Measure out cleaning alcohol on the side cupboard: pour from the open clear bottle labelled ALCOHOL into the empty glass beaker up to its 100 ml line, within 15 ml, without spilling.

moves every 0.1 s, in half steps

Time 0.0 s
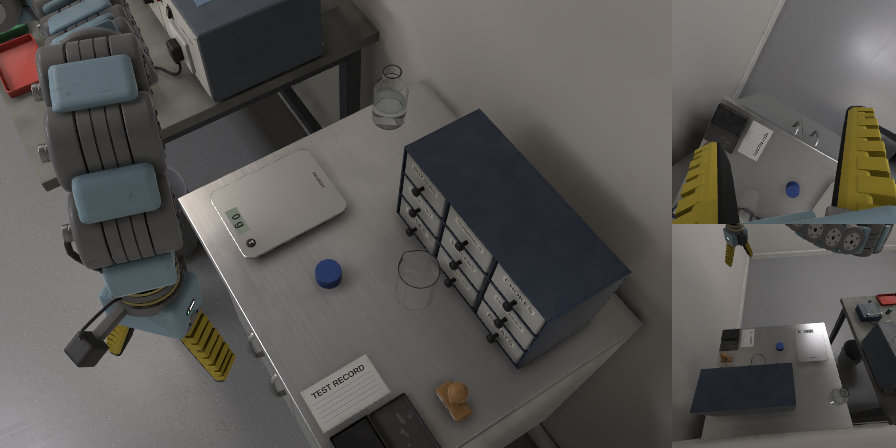C559 R450676312498598479403503525092e434631377

hold
R509510504
R527524507500502498500
R542538514501502496500
R554548516501502496500
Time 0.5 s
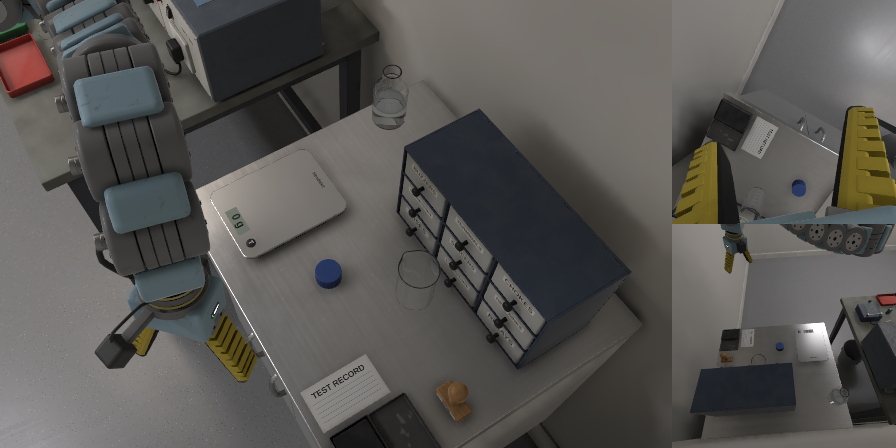C559 R457682314499598480404504527092e436632378

R563558522501504494500
R570564527501506492500
R571570532501506492500
R571568534501506492500
R572568540502508490500
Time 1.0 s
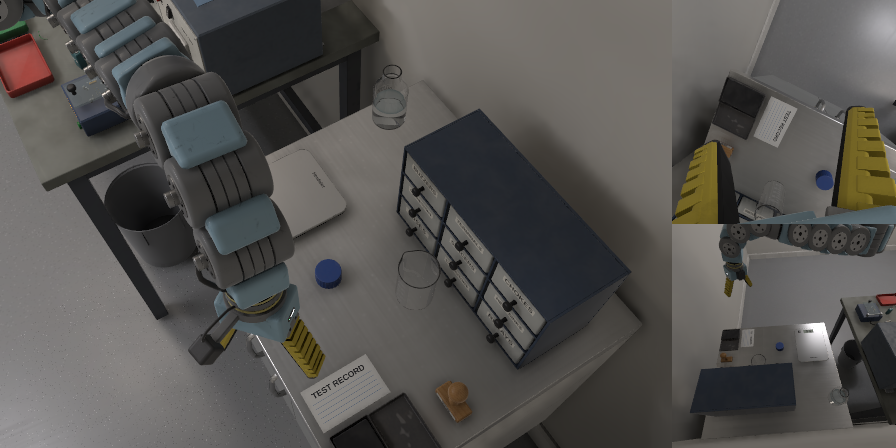C559 R476701322503598482406508532092e443638382

R571566544500508488500
R568566551503508486500
R565564557503510484500
R557562565505512485500e511534541
R552558573507514483500
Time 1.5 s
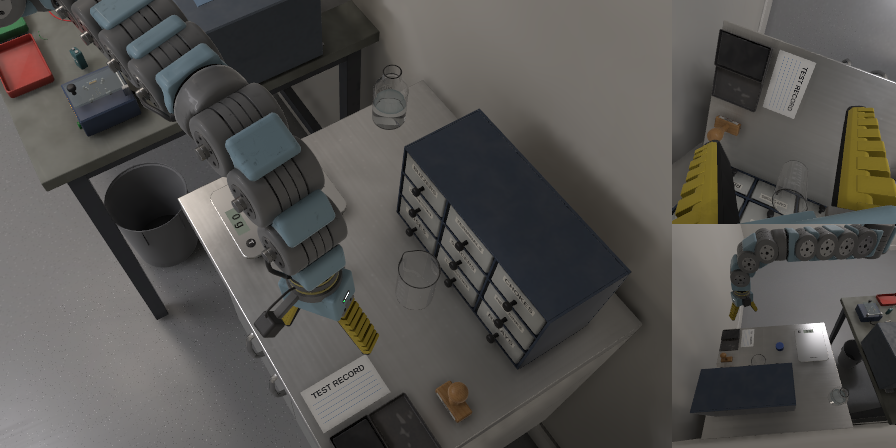C559 R493719338512598485411518542092e449645390

R536542558505510487500
R521518530501504492500e500518524
R504506511501502496500e494518511
R501506506500502498500e499510508
R504504509e499506506
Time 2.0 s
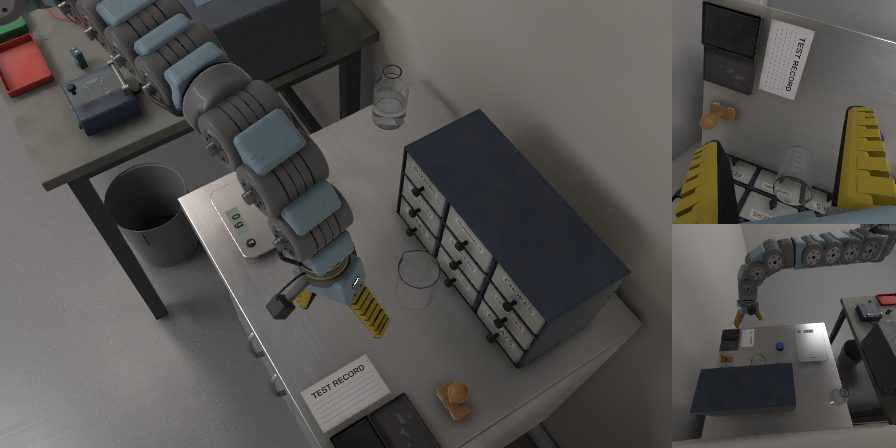C559 R497723345517598486414522546092e449650396

R505502505500502498500
R499500494501506496500
R499494482501510496500
R501494484501510496500
R504498499499504496500
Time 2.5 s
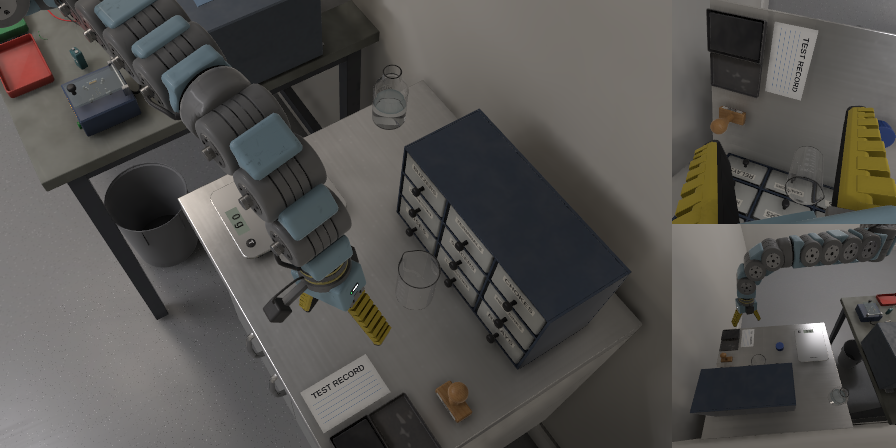C559 R498722342520597485418525552092e448650395

R507506518500498498500
R504514533502492502500
R502514531502492502500
R502510521
R502504509500502498500
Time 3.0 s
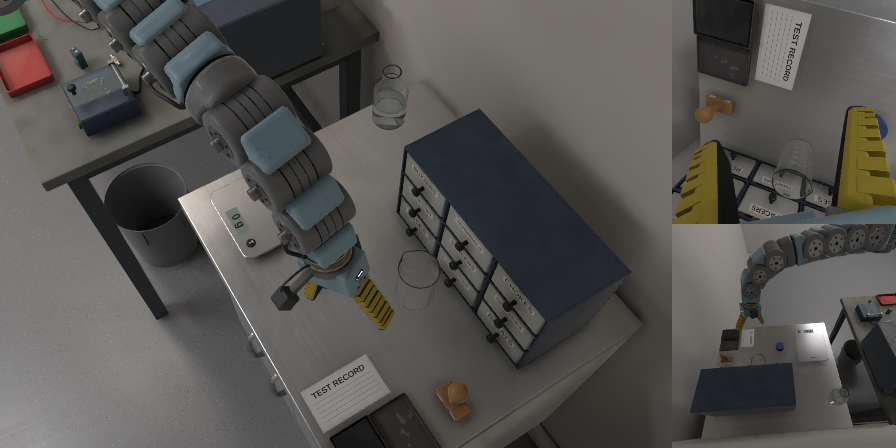C559 R499726349519597487416523549092e449645397

R501504508500502498500e476632508
R502500509e436724474
R508502522501494496500e435712476
R527502554e439684480
R535508586502474498500e442660485
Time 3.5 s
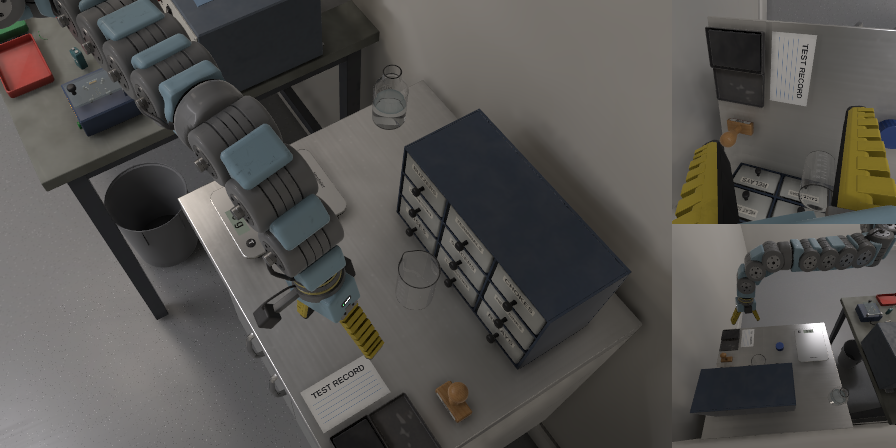C559 R497724339521596484425526560092e446655393

R530518599502470500500e447636490
R523528604504470503500e454610494
R517532597e462584495
R510530579506482503500e469560494
R505526562506494499500e468550484
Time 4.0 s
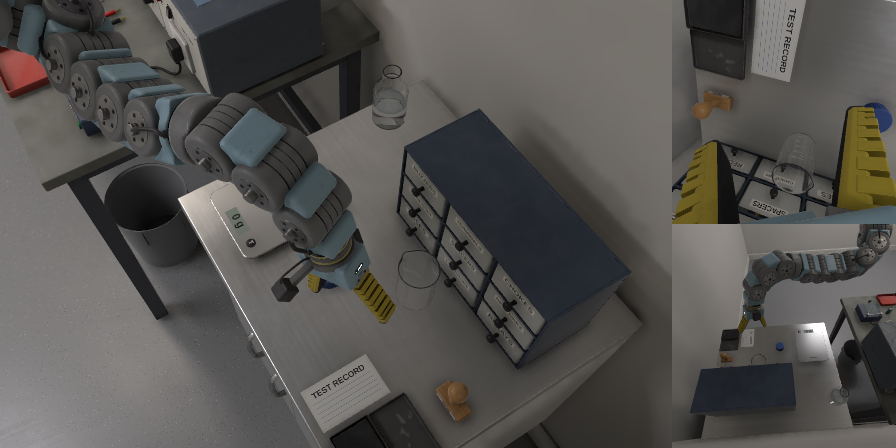C559 R501727354523596487419526552092e439673392

R507518548505504493500e465542479
R509516549508508489500e464534483
R508518556510508490500e466532484
R507518571510510488500e459538480
R502520586513514484500e450536483
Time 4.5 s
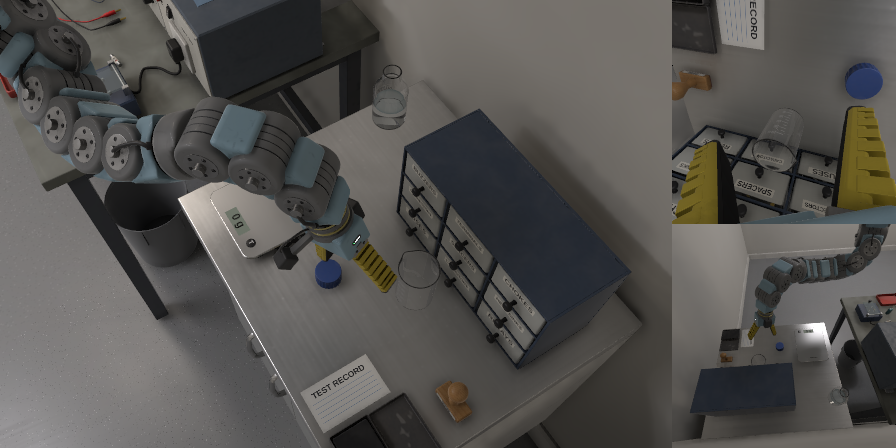C559 R503732369532594490427531561092e429683387

R497522595515516483500e450536485
R495516593515514483500
R495514591515514483500
R492514596517514485500
R490510596517514483500
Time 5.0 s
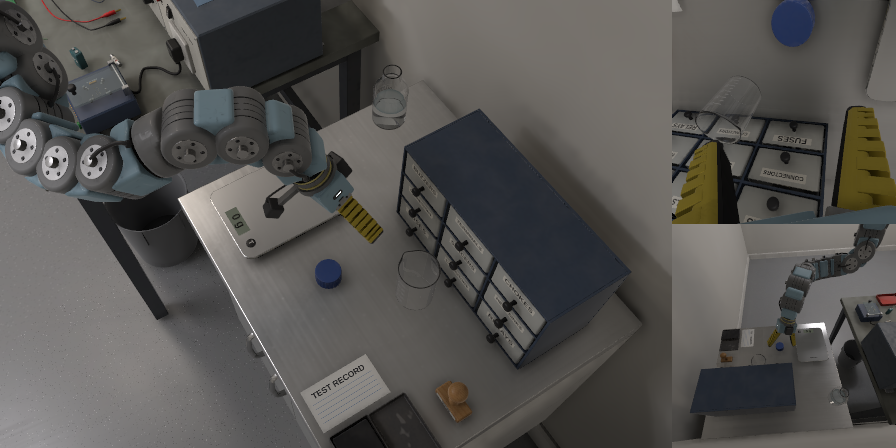C559 R501736395545589496442532575092e418690387

R492508598520514481500
R487510605522514482500e482576529
R488508608522514482500
R491502616524518480500
R487510614524516482500
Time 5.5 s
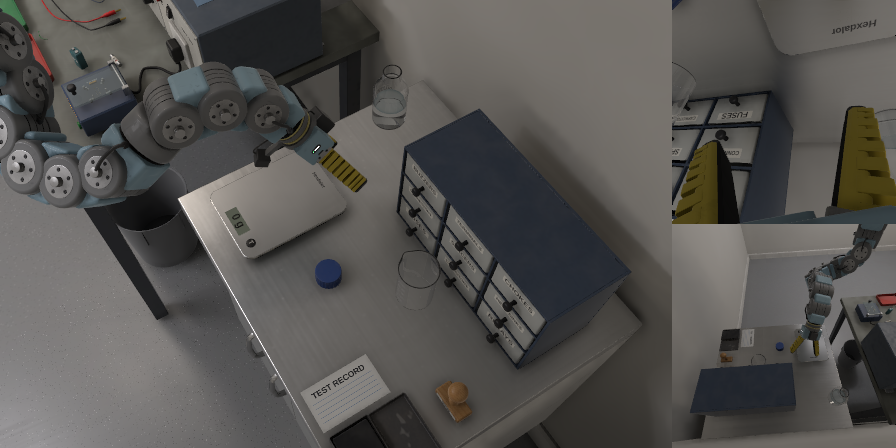C559 R498738424559580504459526587092e412704395

R491512604522514482500
R491514604524514482500
R492514608523512484500
R495516603523512484500
R496518599523512486500
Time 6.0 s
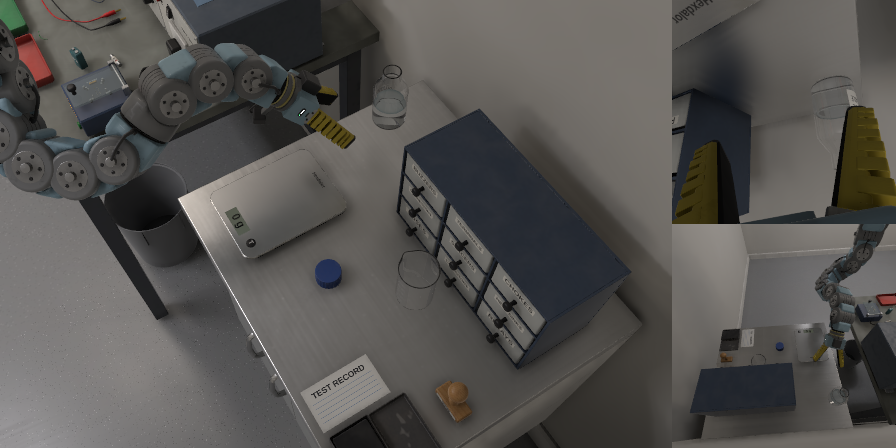C559 R496743452572568511474512596092e407717411

R496518587521510488500
R500514575519508487500
R500514557514506490500e490524535
R498512542509504494500
R500504522
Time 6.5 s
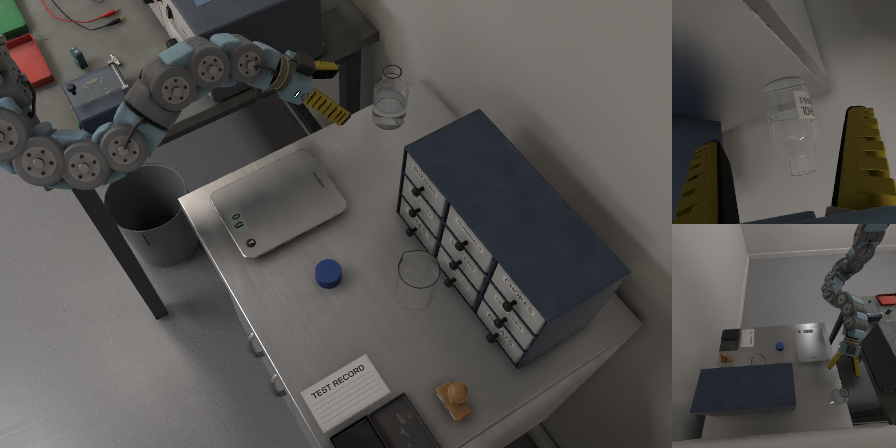C559 R496746469578560515481501598092e404725423

R499500508502500498500
R500500498
hold
hold
hold
R516512503
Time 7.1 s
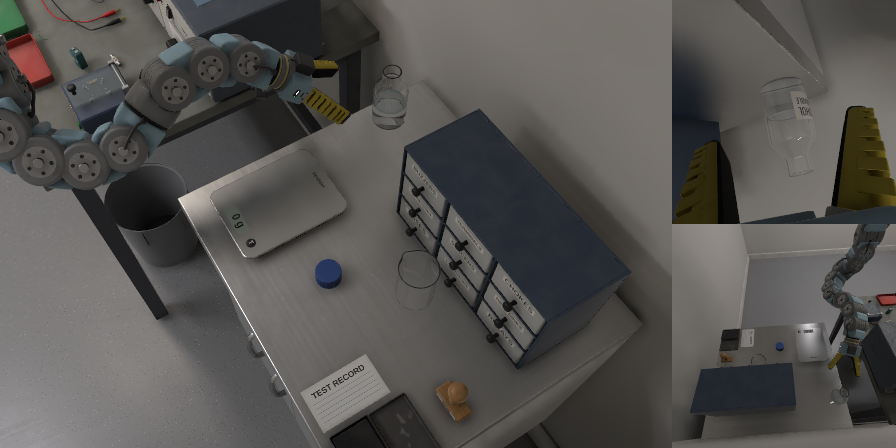C559 R496746469579560515481500598092e404726424

R533526508
R549530511
R555532510
R561526513
R566518516
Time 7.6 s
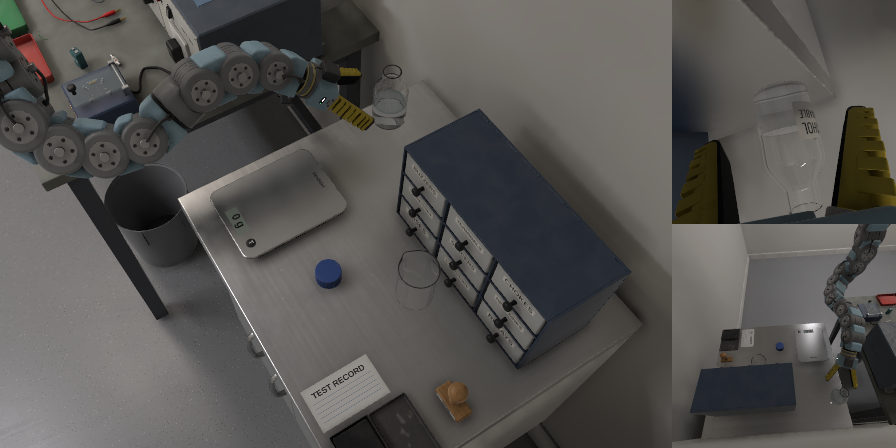C559 R509754472579560515481500598092e412727430

R561514513
R549508511
R537502509
R527504507
R514502503500500500500
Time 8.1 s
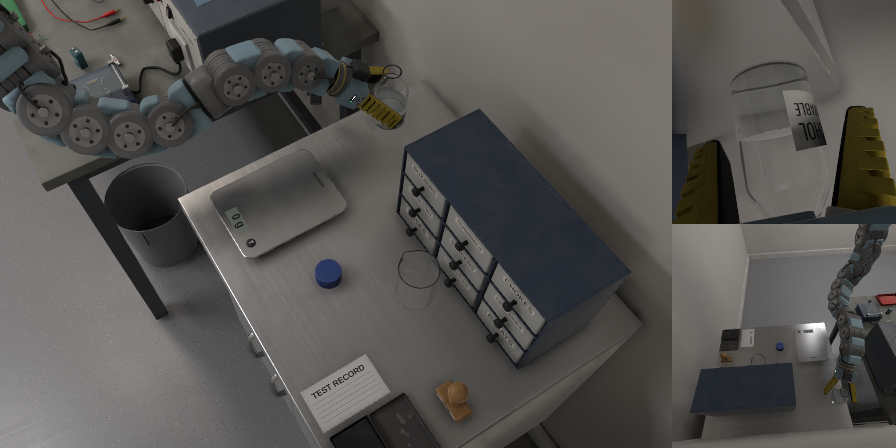C559 R522756475579560515481500598092e421726437

hold
hold
hold
R502500500500500500460
R502500500500500500460
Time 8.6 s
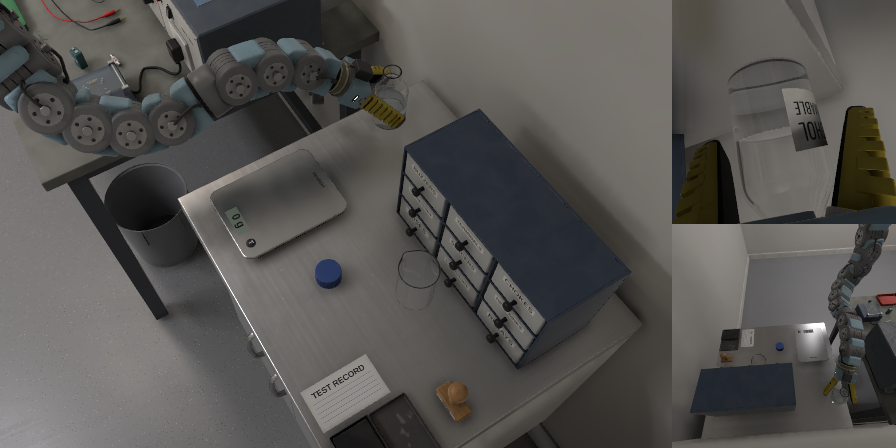C559 R523756475579560515481500598088e422726438

R500500500500500500460
R500500500500500500460
R500500502500500500490
R500500500500500500490
R500500500500500500490
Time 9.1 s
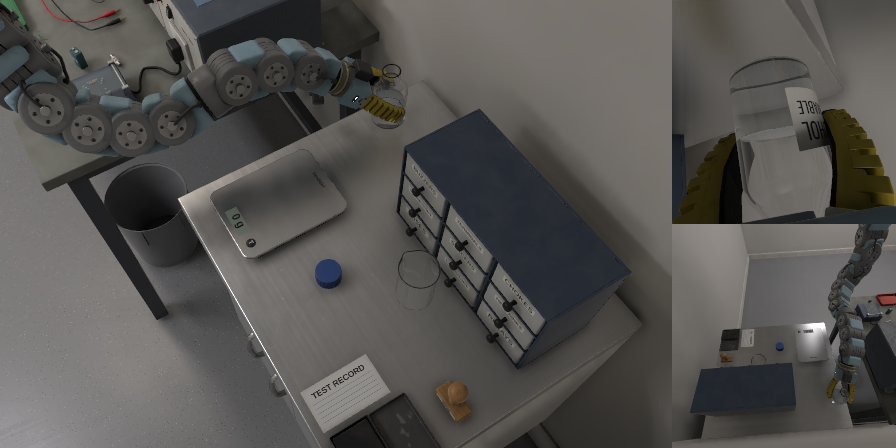C559 R523756475579560515481500598066e422726438

hold
hold
hold
hold
R495486493
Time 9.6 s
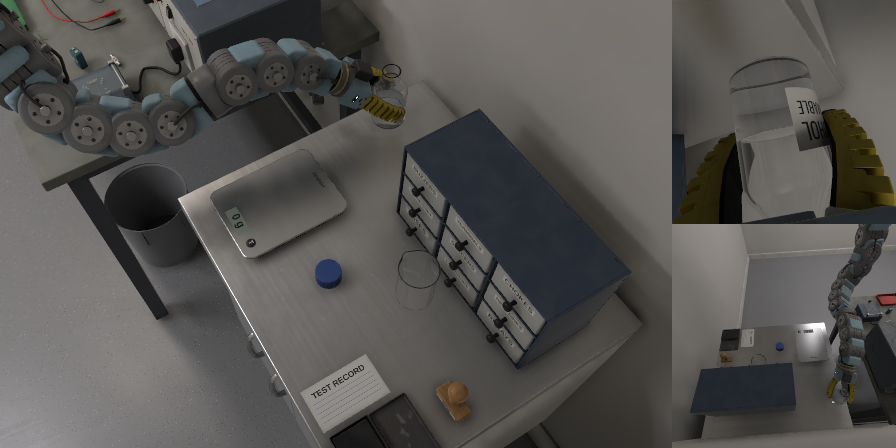C559 R522756475579560515481500598066e422726438

R491470482
R486462467
R480460454
R474460434496500501500
R470462421493502503500
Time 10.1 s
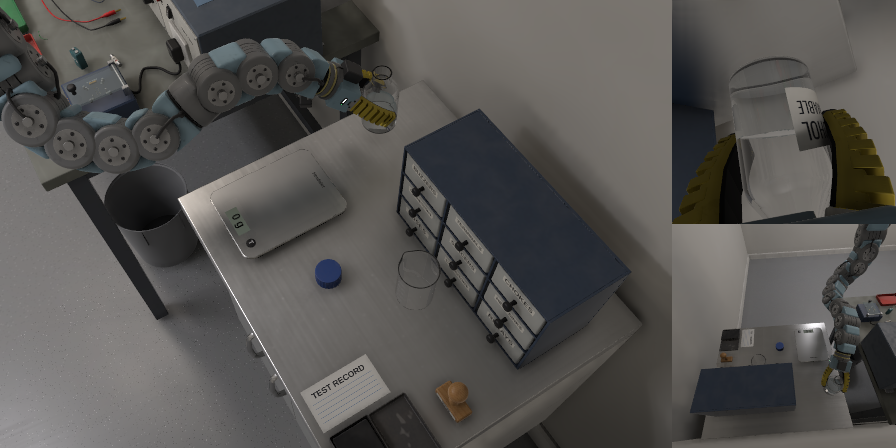C559 R516746462578561514481502598066e419722427

R469470413489502504500
R470474411484502507500e484466432
R474476408482502509500e487462437
R477474406480502509500e489462441
R477480404480504510500e490462445
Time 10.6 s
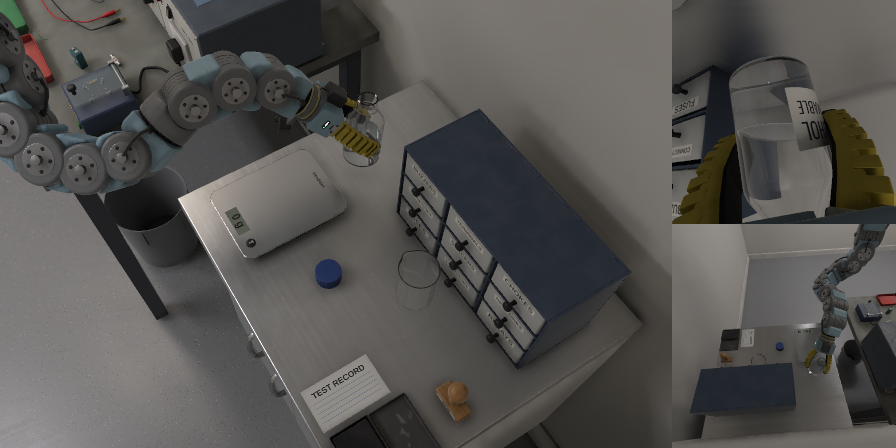C559 R508739437574567502483516597066e414713409

R479480403478504510500
R483482403475502512500
R486484400475502512500e497474463
R490484399475504512500e501484472
R493486397473504513500e505482474
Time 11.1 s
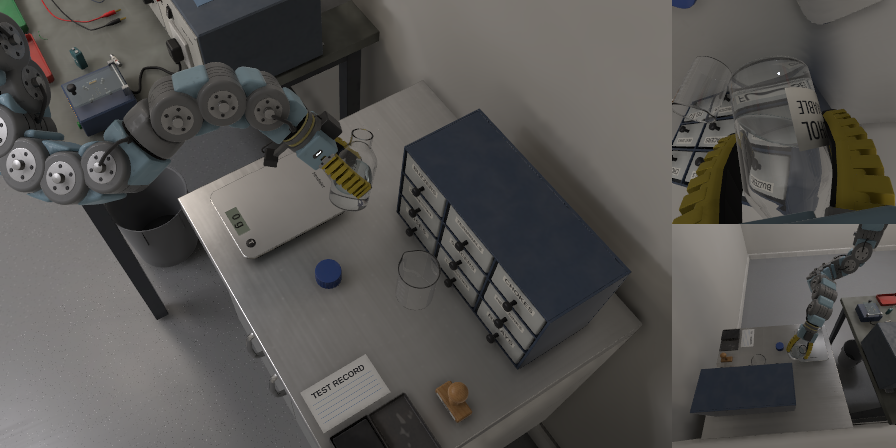C559 R504735414567573487482533593066e412706398

R497488398473502513500e510486479
R501486398473502513500e512484482
R506486399473504513500e519484487
R514486401473504513500e523486494
R520488402473504513500e531490500
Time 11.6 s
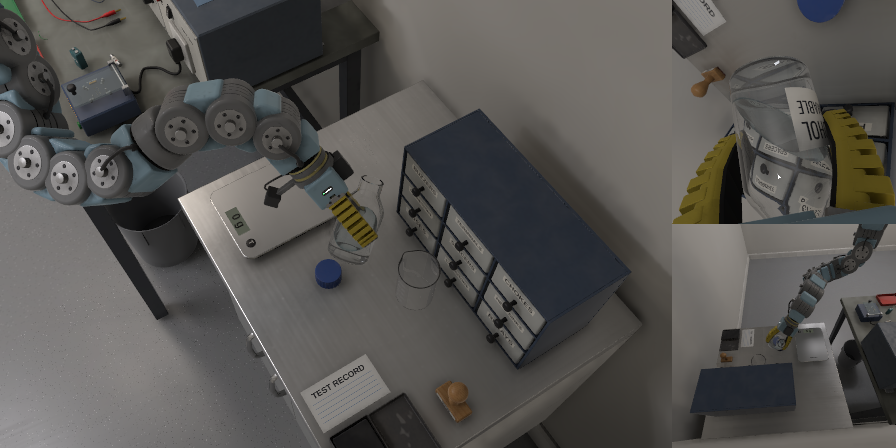C559 R505732383556576466478553582066e416702393

R524488403473502513500
R531486408475502512500
R536484413476502510500
R538490426478502510500
R536490439482502507500
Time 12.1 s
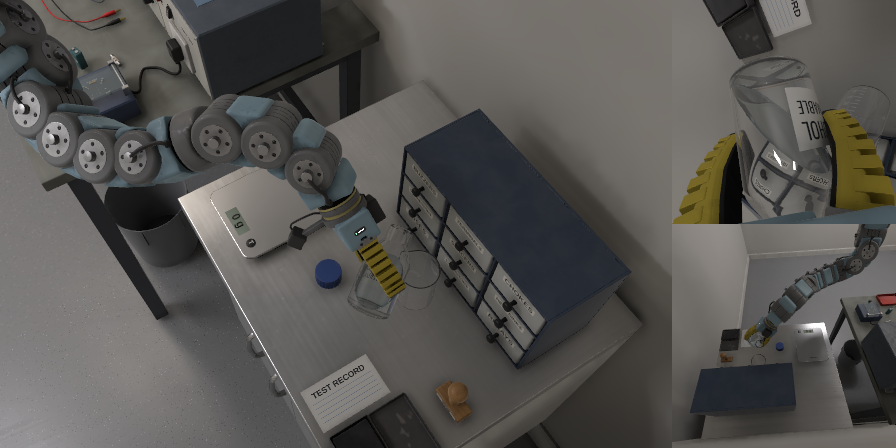C559 R515730360547573450472566570066e427697396

R533490455485502505500e544504524
R522494468489502504500e535508521
R513492482494500501500e523496510
Re504496503
hold
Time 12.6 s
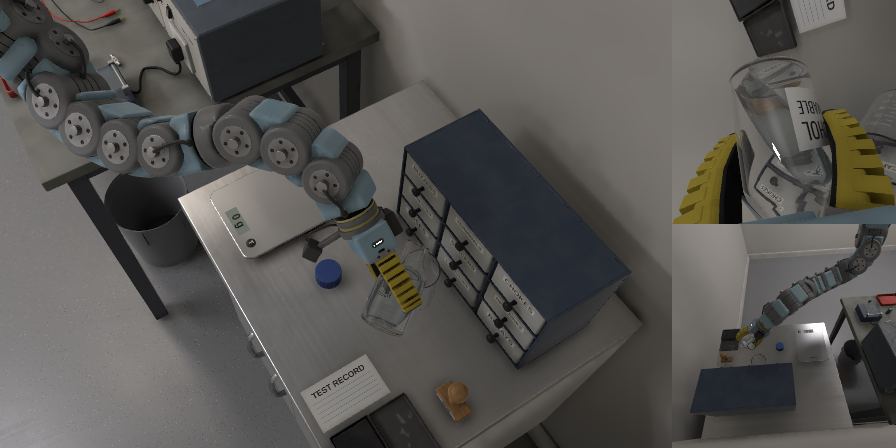C559 R519729354545571446471569566066e435697400

hold
R502498500
hold
hold
hold
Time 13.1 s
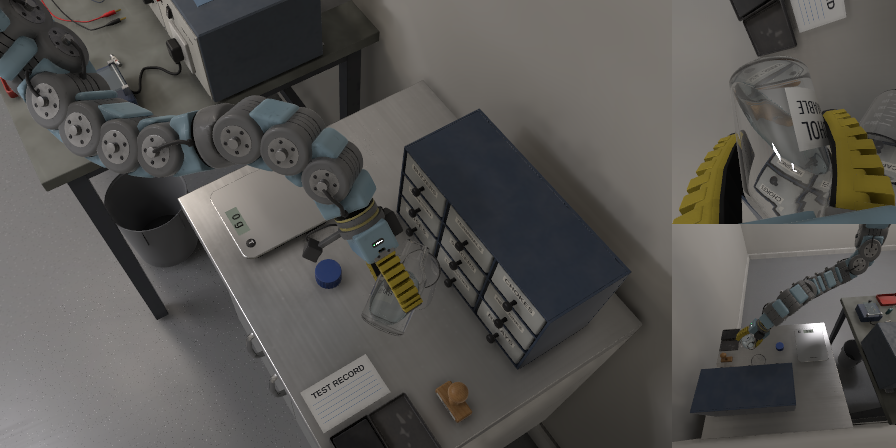C559 R519729355545571446471570566066e435697400

hold
hold
hold
hold
hold
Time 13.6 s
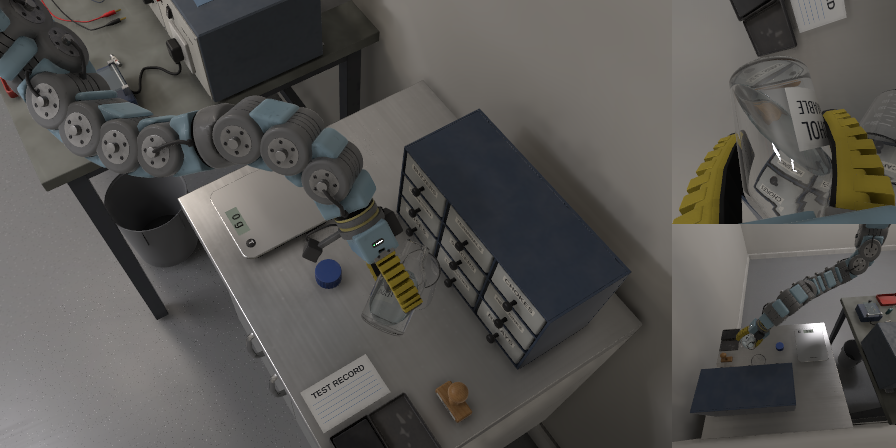C559 R519729355545571446471570566066e435697400

hold
hold
hold
hold
hold
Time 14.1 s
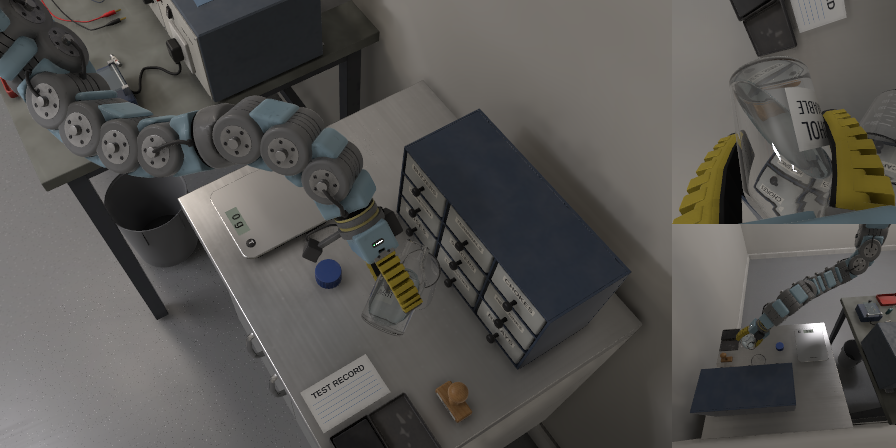C559 R519729355545571446471569566066e435697400

hold
hold
hold
R500498498498500502500
R500502498493502505500
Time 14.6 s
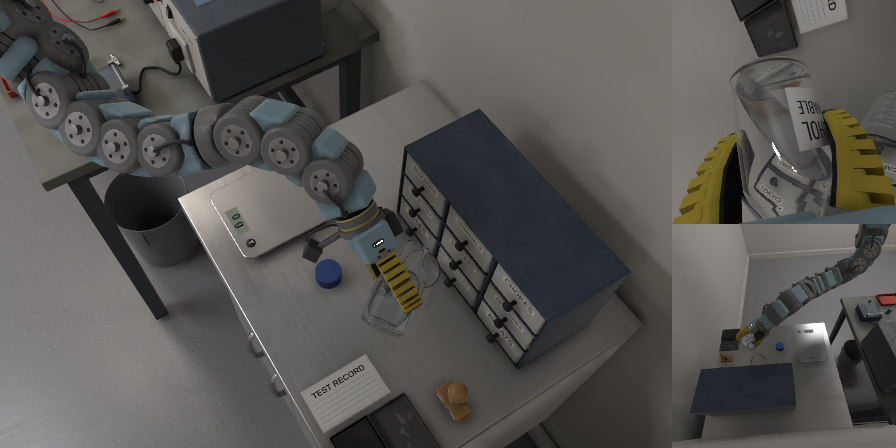C559 R519729354545570445470570565066e435697401

R499508496486502508500
R499522494480502510500
R498534491475502514500
R499540494473500515500
R498538498470500517500
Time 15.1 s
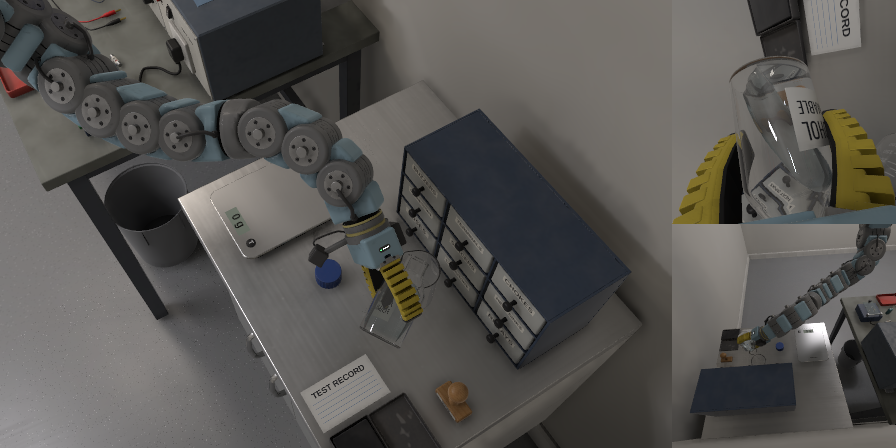C559 R519738352536562430462578550066e439701411

R500524502468500517500
R501506504470500517500
R500498502477500514500
R502492502484500507500
R500494502491500504500
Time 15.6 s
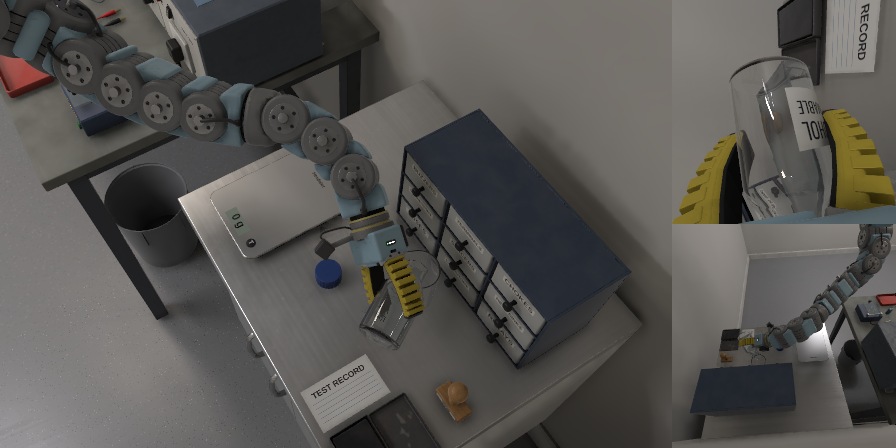C559 R518740352530550418452582532066e445703423

R502496502
R502496500498500502500
R502498500496500501500
R502498500
R500496500498500502500
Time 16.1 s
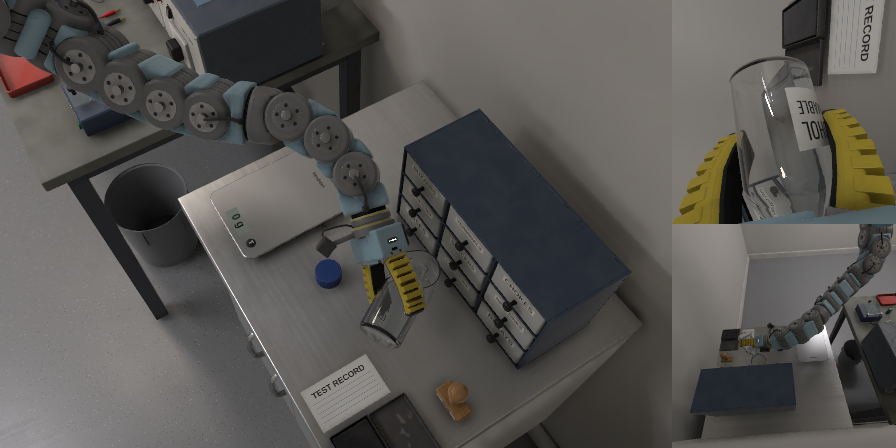C559 R519739353529548417451582530066e446704425

R500496498498500502500
R500496500498500502500
R500496500496500501500
hold
R502498500498500502500
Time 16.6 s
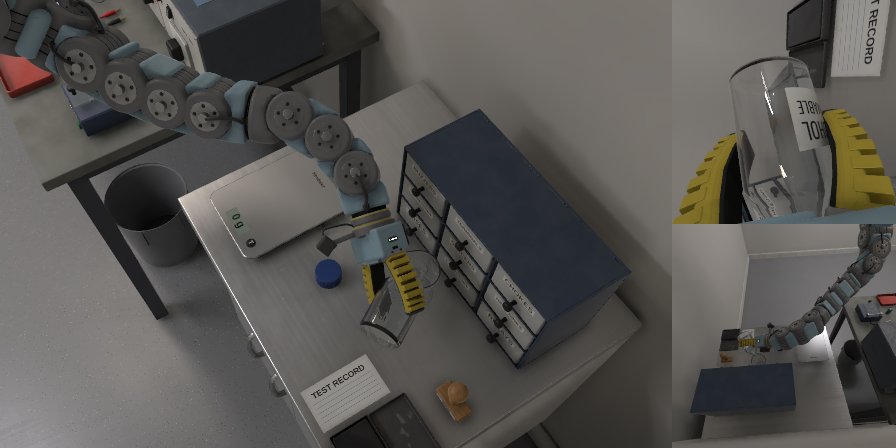C559 R519739353529546416450582528066e446704426

hold
R500498502498500502500
R500498502496500501500
R500498500496500501500
R502496500498500502500
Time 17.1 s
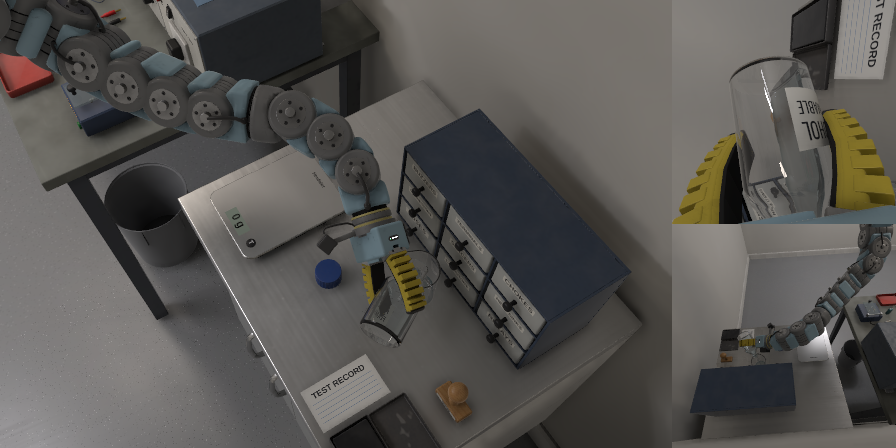C559 R519738353528544415449582525066e447704426

R502498500498500502500
R502498502498500502500
R500498502497500504500
hold
R500496500498500502500
